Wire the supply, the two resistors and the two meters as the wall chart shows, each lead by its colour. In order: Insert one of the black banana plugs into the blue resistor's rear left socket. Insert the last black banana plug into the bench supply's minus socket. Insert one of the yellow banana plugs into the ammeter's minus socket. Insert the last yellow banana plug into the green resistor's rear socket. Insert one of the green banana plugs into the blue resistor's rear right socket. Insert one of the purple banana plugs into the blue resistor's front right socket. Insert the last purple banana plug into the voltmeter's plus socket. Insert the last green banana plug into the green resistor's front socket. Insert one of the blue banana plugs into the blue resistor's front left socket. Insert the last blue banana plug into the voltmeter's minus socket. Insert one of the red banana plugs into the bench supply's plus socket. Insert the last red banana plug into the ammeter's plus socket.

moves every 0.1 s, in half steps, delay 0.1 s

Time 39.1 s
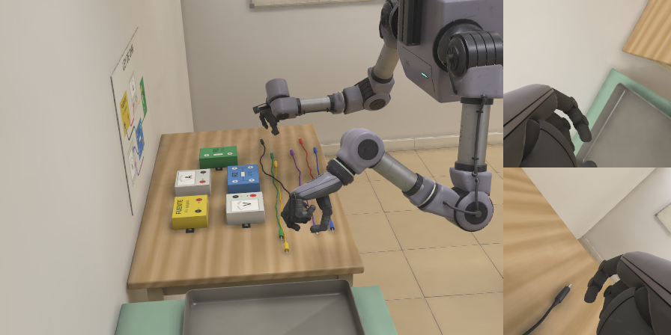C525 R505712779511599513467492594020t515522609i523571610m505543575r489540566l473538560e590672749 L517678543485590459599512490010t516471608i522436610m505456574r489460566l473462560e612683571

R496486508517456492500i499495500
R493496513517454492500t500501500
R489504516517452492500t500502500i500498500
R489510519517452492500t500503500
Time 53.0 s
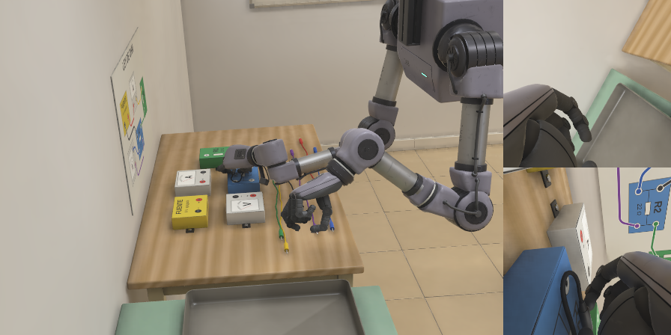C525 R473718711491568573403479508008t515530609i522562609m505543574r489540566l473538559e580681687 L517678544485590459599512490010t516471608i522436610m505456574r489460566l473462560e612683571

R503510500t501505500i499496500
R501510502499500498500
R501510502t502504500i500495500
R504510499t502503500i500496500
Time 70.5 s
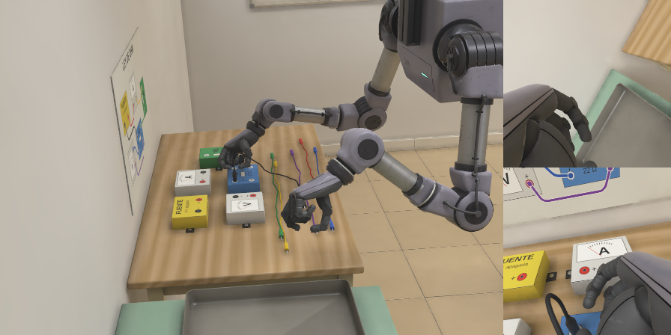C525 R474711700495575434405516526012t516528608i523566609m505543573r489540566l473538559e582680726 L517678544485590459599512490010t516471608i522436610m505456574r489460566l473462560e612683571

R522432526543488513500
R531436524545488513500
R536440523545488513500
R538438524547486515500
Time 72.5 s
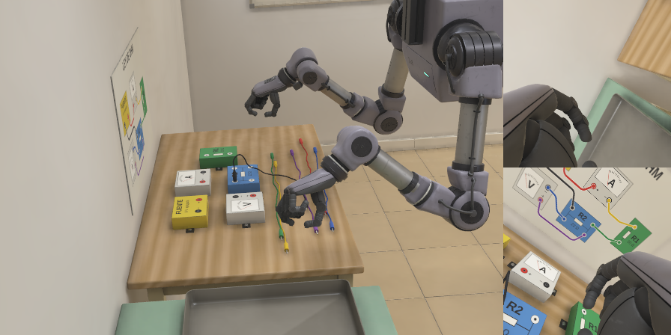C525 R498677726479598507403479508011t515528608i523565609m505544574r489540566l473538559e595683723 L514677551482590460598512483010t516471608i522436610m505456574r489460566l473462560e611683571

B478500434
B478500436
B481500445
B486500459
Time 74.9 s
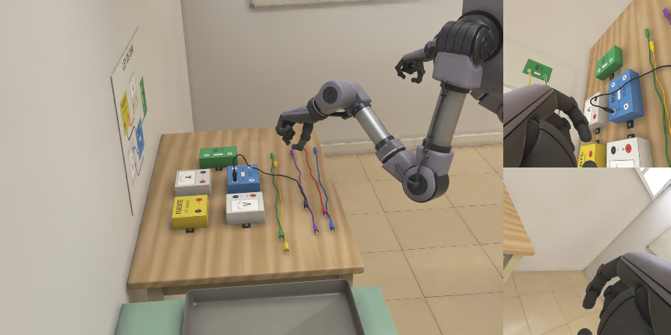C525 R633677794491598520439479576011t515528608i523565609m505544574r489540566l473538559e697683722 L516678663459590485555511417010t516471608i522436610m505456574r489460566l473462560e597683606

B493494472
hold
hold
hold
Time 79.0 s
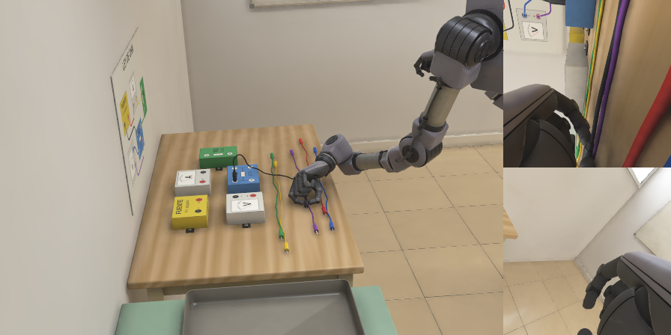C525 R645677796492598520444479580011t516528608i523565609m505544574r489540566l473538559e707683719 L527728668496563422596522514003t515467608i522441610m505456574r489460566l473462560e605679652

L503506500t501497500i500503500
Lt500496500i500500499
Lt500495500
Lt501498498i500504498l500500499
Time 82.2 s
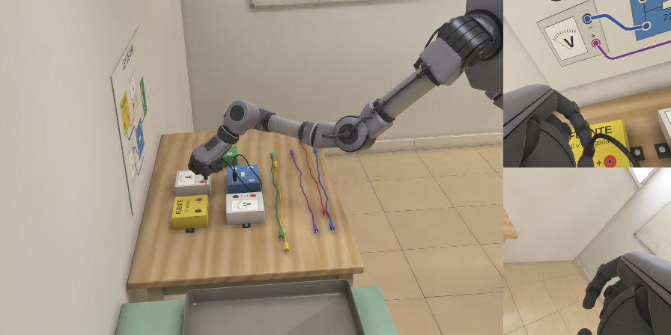C525 R645677796492598520444479580011t516528608i523565609m505544574r489540566l473538559e707683719 L452699664489596525592500539000t514464608i522444610m505455563r488457556l472460551e558659635

L469518385552496505500
L487534401549496505500
L508544448536496505500
L520546487525498503500
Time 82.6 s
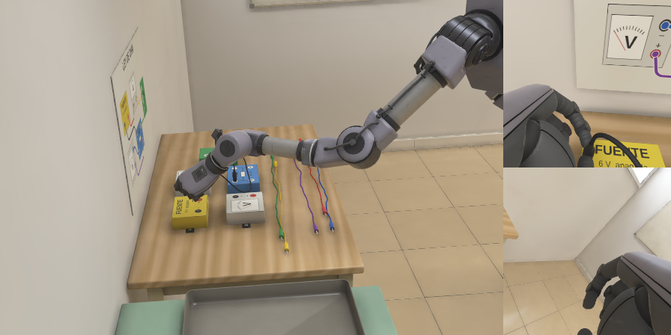C525 R645677796492598520444479580011t516528608i523565609m505544574r489540566l473538559e707683719 L446702644484580557591489540000t514464608i522444610m505455563r488457556l472460551e556658608

L518532507
L507514502t504489494i499512492l500499500
L500502500t503494497i499508496
hold
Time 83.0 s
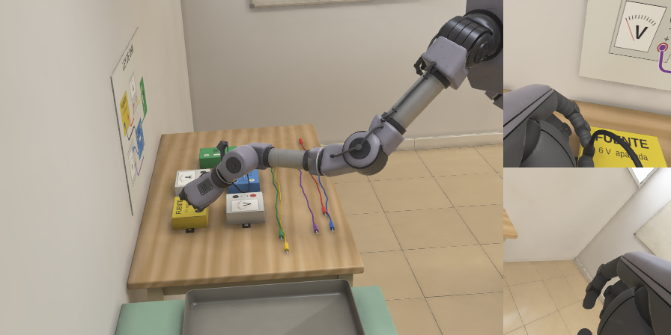C525 R645677796492598520444479580011t516528608i523565609m505544574r489540566l473538559e707683719 L448707644483576563591487539000t514464608i522444610m505455563r488457556l472460551e559660603

hold
L498504517t502493497
L496508531499500498500
L496512531
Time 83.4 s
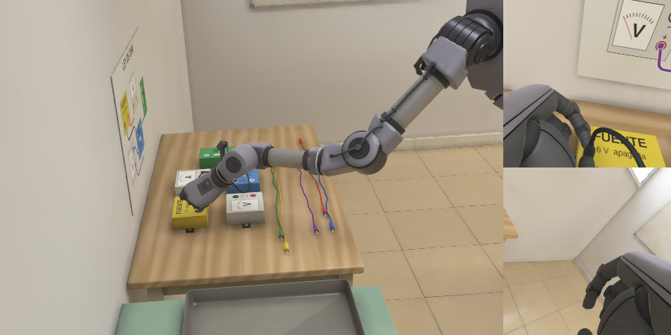C525 R645677796492598520444479580011t516528608i523565609m505544574r489540566l473538559e707683719 L448708647484576563591487539000t515465608i522444610m505455563r488457556l472459551e559660604

L497516520499500498500
L498516507
L500516503
L500516500
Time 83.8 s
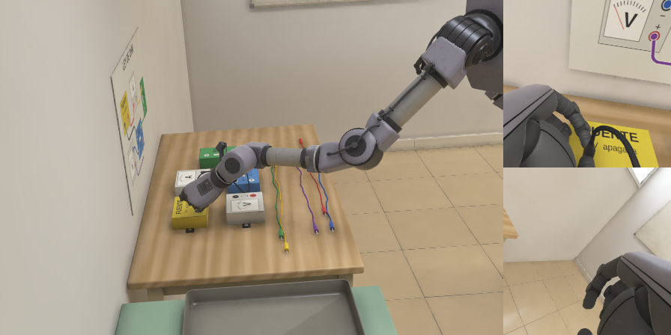C525 R645677796492598520444479580011t516528608i523565609m505544574r489540566l473538559e707683719 L448711650484576563591486539000t515465608i522444610m505455563r488457556l472459551e558660611

L502514499
L500508500
hold
hold
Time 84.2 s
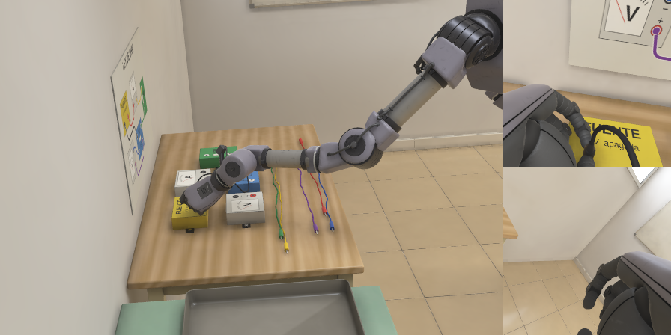C525 R645677796492598520444479580011t516528608i523565609m505544574r489540566l473538559e707683719 L448713650484576563591486539000t515465608i522444610m505455563r488457556l472459551e558660612

hold
L503506500t503487494i499512492m500500501r500500501l500501501
L503512500t504480489i498519486
L506518501t505474483i498524480
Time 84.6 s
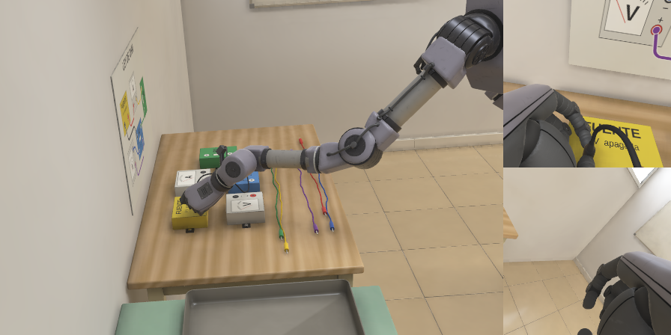C525 R645677796492598520444479580011t516528608i523565609m505544574r489540566l473538559e707683719 L448713650484576563591486539000t515465608i522444610m505455563r488457556l472460551e558660612

L506520501t506471480i498526477
L506522501t508469477i498528473m500500499r500500499l500500499
L506524501i498528474
L508522501499500498500
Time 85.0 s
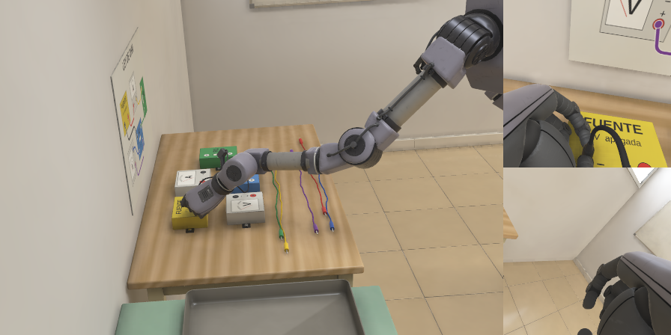C525 R645677796492598520444479580011t516528608i523565609m505544574r489540566l473538559e707683719 L448716650484576563591487539000t513464608i522444610m505455563r488457556l472460551e558661613

L510524500t508470478
L510528500
L513532500
hold
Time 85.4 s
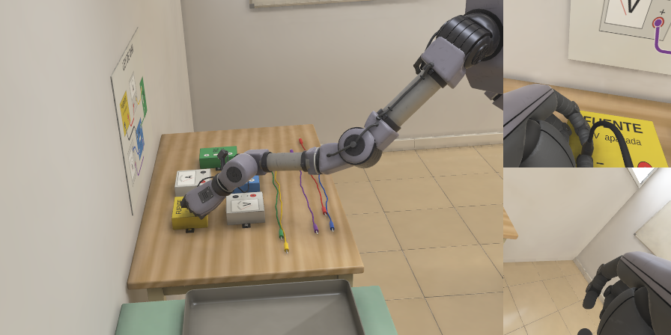C525 R645677796492598520444479580011t516528608i523565609m505544574r489540566l473538559e707683719 L448717651484576563591487539000t513463607i522444609m505455563r488457556l472460551e558661614

hold
hold
L506514495t504483491i499517489
L502502496t500501500i500501500
L501500494i500499500
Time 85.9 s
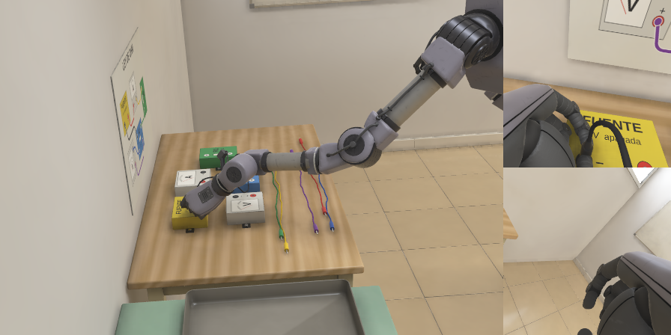C525 R645677796492598520444479580011t516528608i523565609m505544574r489540566l473538559e707683719 L448717651484576563591487539000t513463608i522444609m505455563r488457556l472460551e558661614

L501498492
L504484482t500501500i500499500
L510466470500500500500t500501500i500499500
L522446460489502499500t501505500i501495500m500501502r500501502l500501502
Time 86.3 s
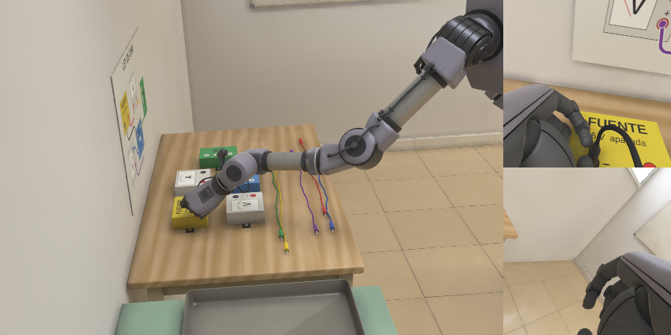C525 R645677796492598520444479580011t516528608i523565609m505544574r489540566l473538559e707683719 L448714648484577562591486540001t513465607i522442610m505455563r488457556l472460551e558661612

L541434455475504497500t501506501i500494500m500501506r500501505l500501504
L574454461465504497500t502505501r500501505l500502506
L604484465459506496500m500500506r500501506l500501505
L623504466458506495500i500499500m500500506r500501505l500501504
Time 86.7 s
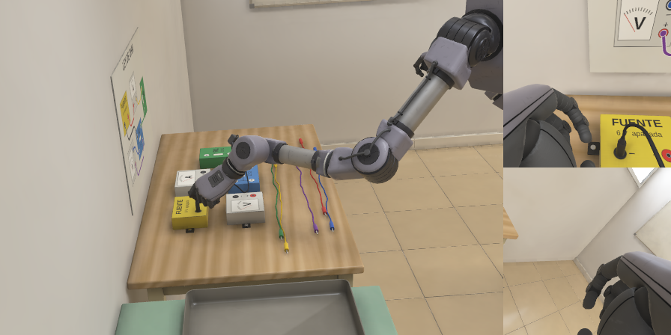C525 R645677796492598520444479580011t516528608i523565609m505544574r489540566l473538559e707683719 L460704639487588546591493540009t515471608i522436610m505456568r488459561l473462556e563660594

L623506466458506495500r500501504
L618506467458506495500l500500502
L622508469457506493500m500500501r500500501
L622510469457506493500r500500501
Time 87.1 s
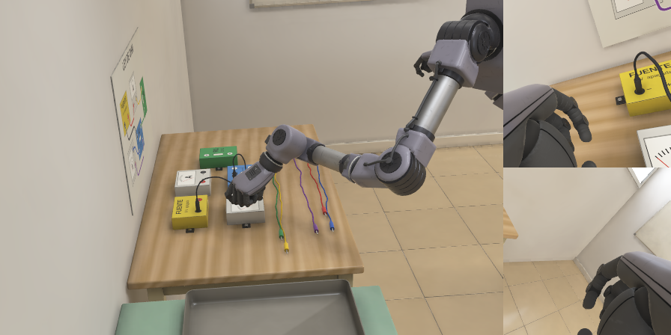C525 R645677796492598520444479580011t516528608i523565609m505544574r489540566l473538559e707683719 L486706631491598517593502538010t515471608i522436610m505456573r489460565l473462559e575660578

L622508469457506493500
L621508467457506493500
L621508467457506493500
L624510468455506494500
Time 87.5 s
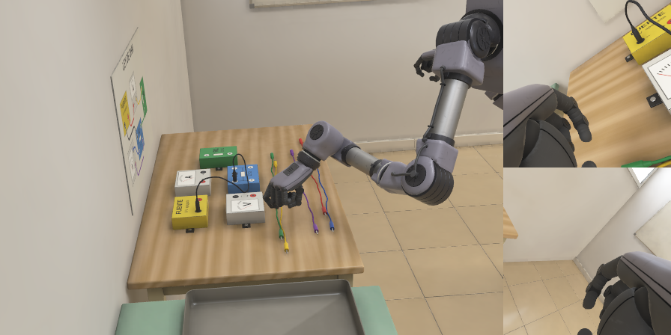C525 R645677796492598520444479580011t516528608i523565609m505544574r489540566l473538559e707683719 L512707623495599487594509532010t515471608i522436610m505456574r489460566l473462560e590666574

L622510469455506494500
L620512468457504493500
L609518471460504493500
L578530480469504496500
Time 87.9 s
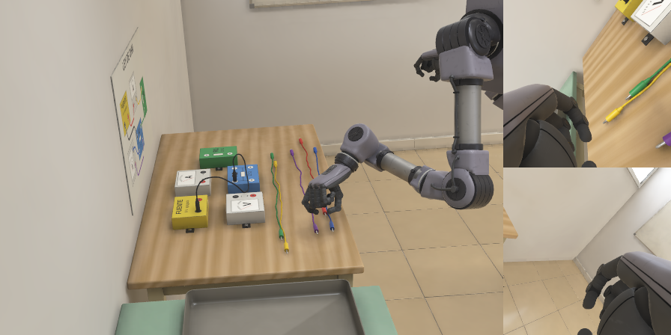C525 R645677796492598520444479580011t516528608i523565609m505544574r489540566l473538559e707683719 L537709615497591458596515525010t515471608i522436610m505456574r489460566l473462560e615676582

L545538490478502497500
L516528495488502497500
hold
L500502500500500500500
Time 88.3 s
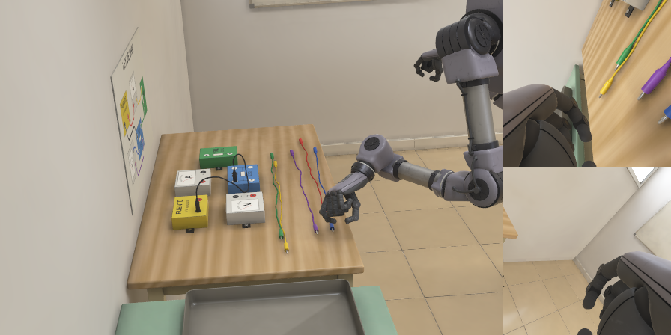C525 R645677796492598520444479580011t516528608i523565609m505544574r489540566l473538559e707683719 L546714612498584445597516521010t515471608i522436610m505456574r489460566l473462560e630678588

hold
hold
B501501500
B506507500
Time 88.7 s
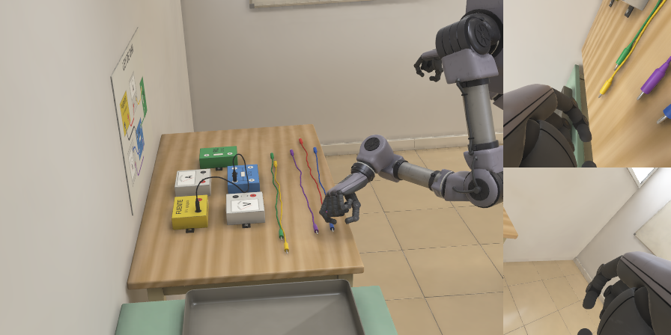C525 R645677796492598520444479580011t516528608i523565609m505544574r489540566l473538559e707683719 L546714612498584446596516521010t515471608i522436610m505456574r489460566l473462560e631678589

B515517500
B524529500
B532538500
B536542500
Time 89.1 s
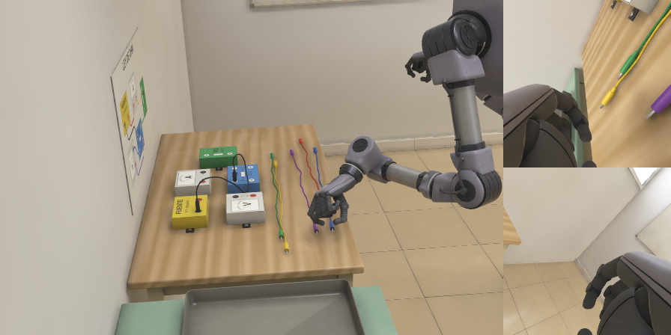C525 R634677795492598520444479580011t515528608i523565609m505544574r489540566l473538559e699683718 L535715612498584446596516521010t515471608i522436610m505456574r489460566l473462560e622678588

B535541500
B531537500
B523528500
B513515500
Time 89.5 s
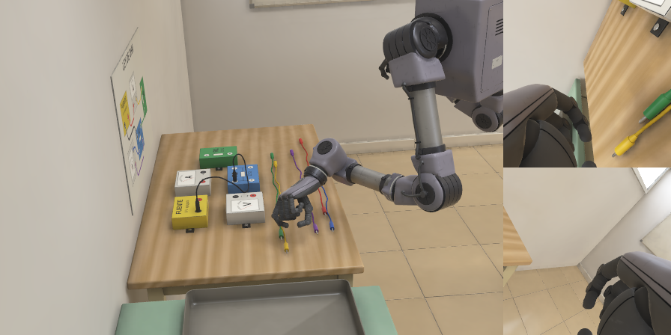C525 R611677794492598520444479580011t516528608i523565609m505544574r489540566l473538559e676683717 L512714610498584446596516521010t515471608i522436610m505456574r489460566l473462560e599678587

hold
hold
hold
hold
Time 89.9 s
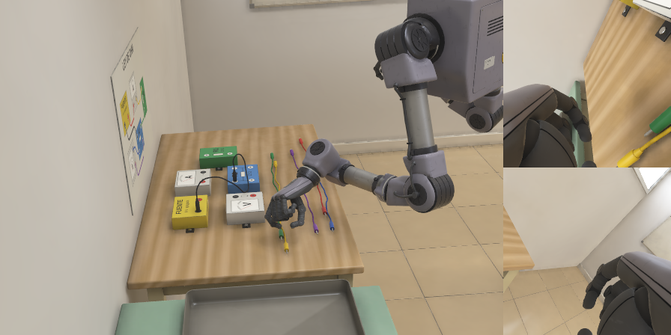C525 R609677794492598520444479580011t516528608i523565609m505544574r489540566l473538559e670683716 L510714610498584446596516521010t515471608i522436610m505456574r489460566l473462560e594678586

hold
hold
hold
L500510500493500500500
L499524498483498501500
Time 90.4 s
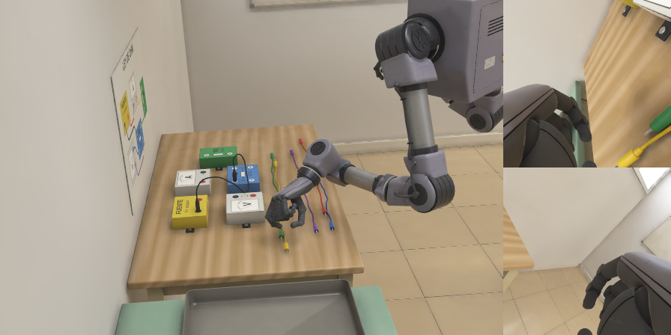C525 R609677794492598520444479580011t516528608i523565609m505544574r489540566l473538559e671683716 L510714610498584446596516521010t515471608i522436610m505456574r489460566l473462560e595678586

L499536498474498500500
L499540498470498500500
L500540500470498500500
L500536503474498500500
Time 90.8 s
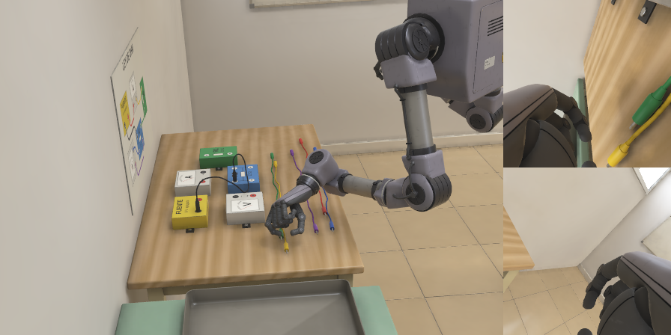C525 R609677794492598520444479580011t516528608i523565609m505544574r489540566l473538559e671683716 L509720609499574432596519519010t515471608i522436610m505456574r489460566l473462560e595681593

L498528501483498501500
L499522498490500500500t500498500i500502500
L500518500t500495500i499505500
L501516502500500500500
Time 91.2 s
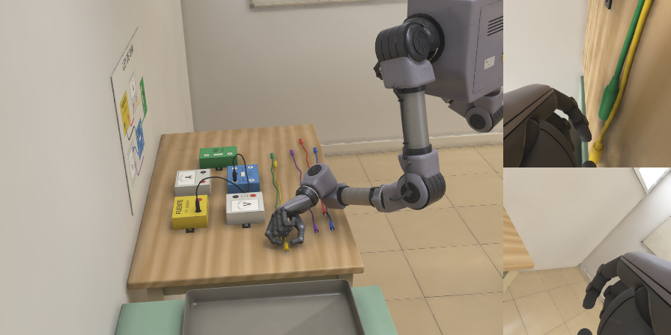C525 R609677794492598520444479580011t516528608i523565609m505544574r489540566l473538559e671683716 L509726609499563422596522517009t515471608i522436610m505456574r489460566l473462560e593683599

L500512500i499505500
L500506497t500498500i499505500
L502506499t501498500i500505500
Lt501500500i500505500
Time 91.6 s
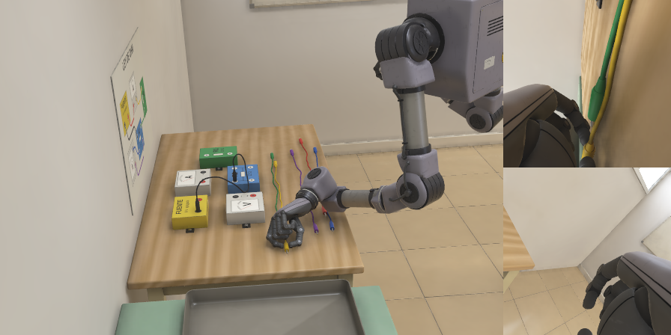C525 R609677793492598520444479580011t516528608i523565609m505544574r489540566l473538559e671683716 L509728609499563422596523517002t515466608i522442609m505456574r489460566l473462560e593683599

L506506501t501500499i500502499
Lt501496498i500504497m500500498r500500498l500500498
Lt501492496i499507495m500500497r500500497
Lt501493497m500500497r500500497l500500497
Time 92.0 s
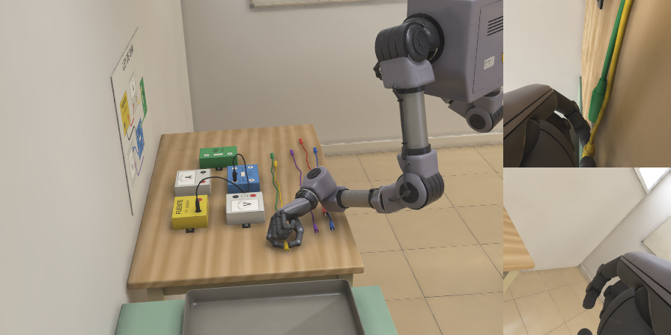C525 R609677793492598520444479580011t516528608i523565609m505544574r489540566l473538559e671683716 L509728609499563422596523517001t515466608i522443609m505456573r489460566l473462559e593683599

Li499508497m500500497r500500497
L503502500t501492497i499509496m500500497r500500497l500500498
L504486502503500498500t502486494i499514492m500500497r500500497l500500498
L502468506509502498500t503485493i499515491m500500497r500500497l500500498
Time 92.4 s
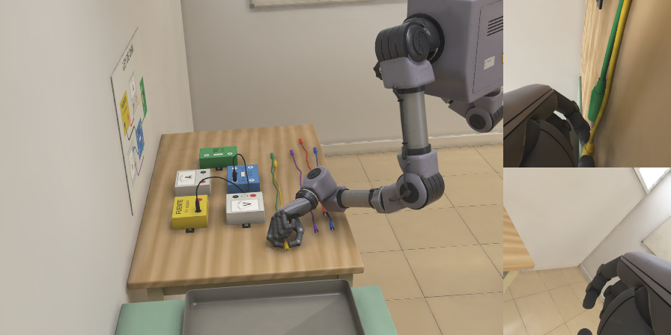C525 R609677793492598520444479580011t516528608i523565609m505544574r489540566l473538559e671683716 L509728609499563422596523517000t515465607i522444609m505456569r489460561l473462556e593683599

L500456523522504499500t504486493i499514491m500500497r500499497l500499498
L496454544533504497500t503492496i499510494m500500497r500499497l500499498
L494460568544504494500t503493497i499509494m500500497l500499498
L493470579549506495500t503494498i499508495r500499498l500499498
